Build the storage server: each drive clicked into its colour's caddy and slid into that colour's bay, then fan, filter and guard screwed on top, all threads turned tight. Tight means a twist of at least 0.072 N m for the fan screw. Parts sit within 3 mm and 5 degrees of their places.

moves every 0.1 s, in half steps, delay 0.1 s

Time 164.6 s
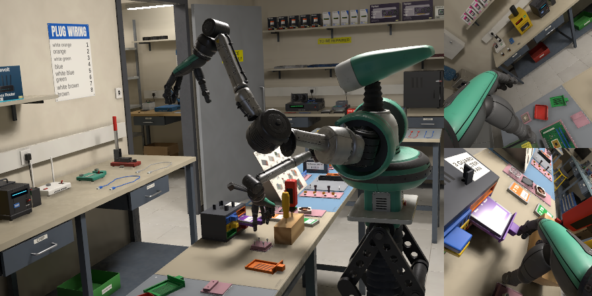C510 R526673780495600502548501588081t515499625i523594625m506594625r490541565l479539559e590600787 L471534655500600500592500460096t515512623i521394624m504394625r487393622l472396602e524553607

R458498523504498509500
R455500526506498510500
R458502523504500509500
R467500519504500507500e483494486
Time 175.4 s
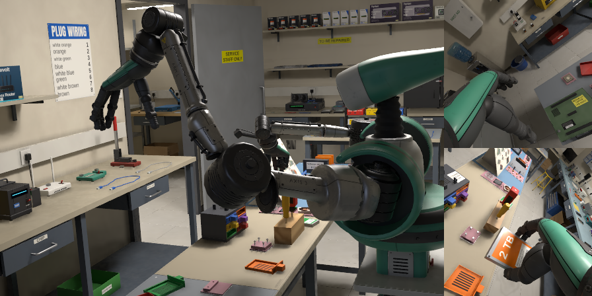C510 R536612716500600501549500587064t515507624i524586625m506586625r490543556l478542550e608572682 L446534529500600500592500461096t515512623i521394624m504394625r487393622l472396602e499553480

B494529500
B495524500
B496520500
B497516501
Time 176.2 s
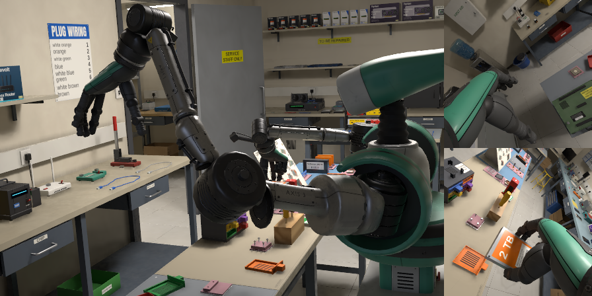C510 R532612700500600501549500587064t515507624i524586625m506586625r490543556l478542550e605572668 L442534513500600500592500461096t515512623i521394624m504394625r487393622l472396602e496553466

hold
hold
hold
hold
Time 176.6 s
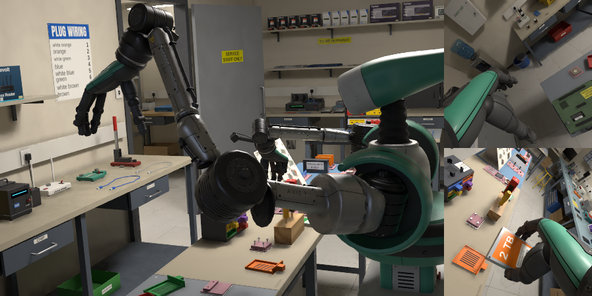C510 R533612701500600500549500587064t514507624i524586625m506586625r490543556l478542550e605572668 L443534514500600500592500461096t515512623i521394624m504394625r487393622l472396602e496553466

hold
hold
hold
hold
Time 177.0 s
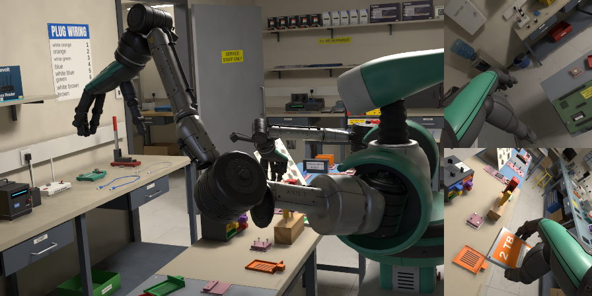C510 R533612700500600500549500587064t514507624i524586625m506586625r490543556l478542550e605572668 L443534514500600500592500461096t515512623i521394624m504394625r487393622l472396602e496553466

R500524500t504540492
R500552500
R500582500
R498598500500502500500
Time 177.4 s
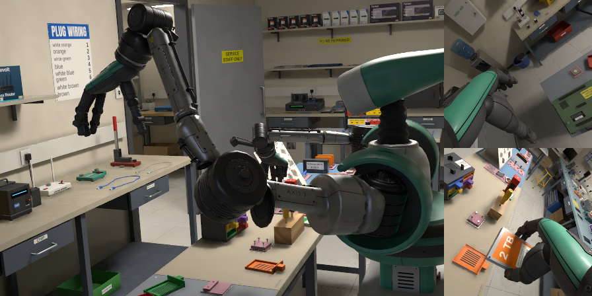C510 R532619700500600500549500587064t514507625i524586625m506586625r490543556l478542550e605575668 L443534514500600500592500461096t515512623i521394624m504394625r487393622l472396602e496553466

R498614501
R498620501
R500616500502502500500
R500606500e482524496
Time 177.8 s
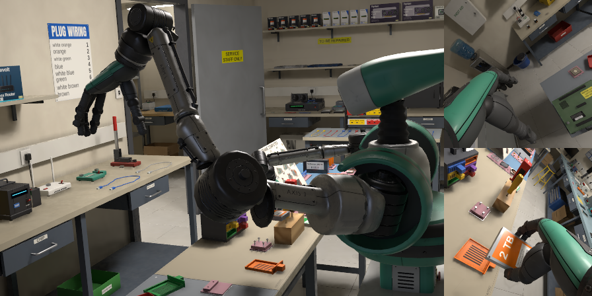C510 R532644701500600500550500587064t515507625i524586625m506586625r490543556l478542550e602581667 L443534514500600500592500461096t515512623i521394624m504394625r487393622l472396602e496553466

R500588500e481520495
R500572500e482520496
R500556500e489518495
R500540500e486514497
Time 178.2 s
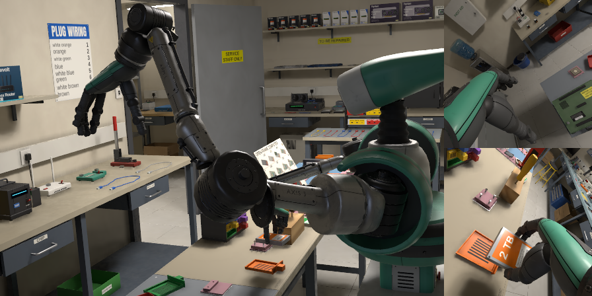C510 R532663701500600500551500586064t515507625i524586625m506586625r490543556l478542550e598586666 L443534514500600500592500461096t515512623i521394624m504394625r487393622l472396602e496553466

R498518500
hold
hold
hold
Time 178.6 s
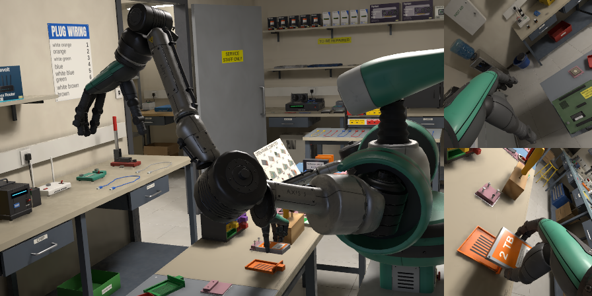C510 R532667701500600500551500586064t515507625i524586625m506586625r490543556l478542550e597587666 L443534514500600500592500461096t515512623i521394624m504394625r487393622l472396602e496553466

R489512510503502503500
R475528521509502504500
R465540527512502503500
R463544528512502503500
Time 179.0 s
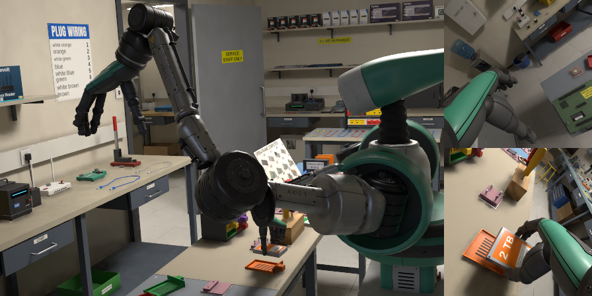C510 R527672704498600505552497585064t515507625i524586625m506586625r490543556l478542550e592590664 L443534514500600500592500461096t515512623i521394624m504394625r487393622l472396602e496553466

R472544524510500502500
R482540516508500502500
R492532506t504540492
R498522500
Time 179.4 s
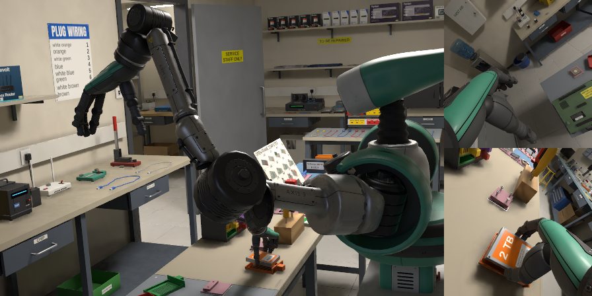C510 R523681708497599510552493585064t515507625i524586625m506586625r490543556l478542550e584595661 L443534514500600500592500461096t515512623i521394624m504394625r487393622l472396602e496553466

R501512494
R504504491500500502500
R504502493493500504500
R504502501488498507500
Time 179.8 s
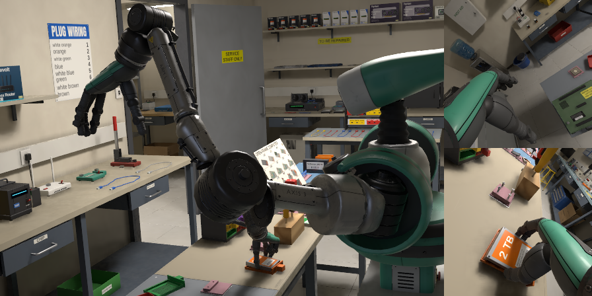C510 R523683707496600508552495585064t515507625i524586625m506586625r490543556l478542550e585596661 L443534514500600500592500461096t515512623i521394624m504394625r487393622l472396602e496553466

R501502504489498502500
R499500504491500494500
hold
hold
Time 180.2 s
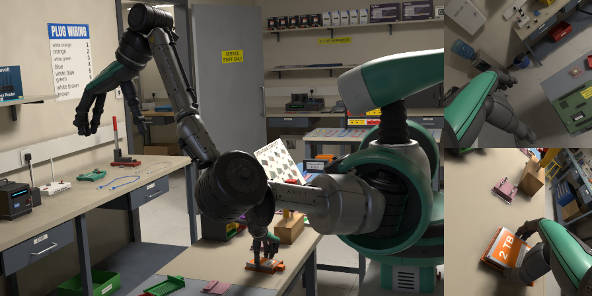C510 R523684707497600502552500585064t515507625i524586625m506586625r490543556l478542550e584596660 L443534514500600500592500461096t515512623i521394624m504394625r487393622l472396602e496553466

hold
hold
R500500498t502531496i499484499m500485498
Rt501511500i500495500m500495500
